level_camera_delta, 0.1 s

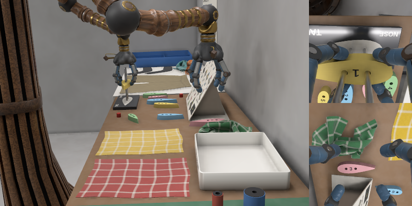R 208 313 1428, 0 100 0, -74 0 67, 100, tips 0 -60 179, 60 0 179, 0 60 179, -60 0 179. L -182 400 2016, 0 100 -1, -71 0 71, 66, tips 0 43 178, 43 1 178, -2 -43 178, -44 -1 178. Base. Camera 522, -1 26 97, 100 4 0

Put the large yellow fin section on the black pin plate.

R500500500500500500501t500499500i501500500m500501500r499500500 L500505500500500500485t499487495i482487493m514517493r520513492
